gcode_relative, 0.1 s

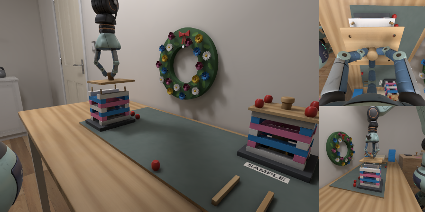R 406 138 230, 1 -1 -100, 87 -49 1, 23, tips 0 -18 146, 17 10 146, -17 10 146. Base. Camera 53 -525 283, 67 70 -25, 73 -69 1

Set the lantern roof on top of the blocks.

G91 G1 X0.2 Y0.2 Z-0.9 A0.0 B0.0 C0.2 S7.8
